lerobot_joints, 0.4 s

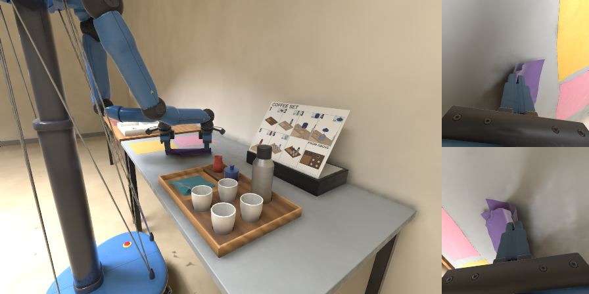R joints -17 18 67 19 -68 -140, 562 2 860, 19 37 -91, -41 -81 -41, 2. L joints -39 -8 98 -24 -95 10, 361 105 861, 20 37 -91, 42 81 42, 2. Torso joints 798. Base. Camera -16 -1034 1233, 52 80 -30, 84 -54 2
{"right_j1.pos": -17.1, "right_j2.pos": 18.0, "right_j3.pos": 66.9, "right_j4.pos": 18.6, "right_j5.pos": -68.5, "right_j6.pos": -140.5, "right_grip.pos": 2, "left_j1.pos": -39.0, "left_j2.pos": -7.8, "left_j3.pos": 98.5, "left_j4.pos": -24.2, "left_j5.pos": -95.2, "left_j6.pos": 10.3, "left_grip.pos": 3, "t1.pos": 797.6, "forward.pos": 0.0, "left.pos": 0.0, "turn_left.pos": 0.0}

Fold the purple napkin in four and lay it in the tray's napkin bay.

{"right_j1.pos": -13.4, "right_j2.pos": 14.4, "right_j3.pos": 66.9, "right_j4.pos": 23.6, "right_j5.pos": -64.2, "right_j6.pos": -147.1, "right_grip.pos": 0, "left_j1.pos": -46.0, "left_j2.pos": -5.4, "left_j3.pos": 91.1, "left_j4.pos": -26.8, "left_j5.pos": -94.5, "left_j6.pos": 18.6, "left_grip.pos": 5, "t1.pos": 797.6, "forward.pos": -0.1, "left.pos": 0.0, "turn_left.pos": 0.0}
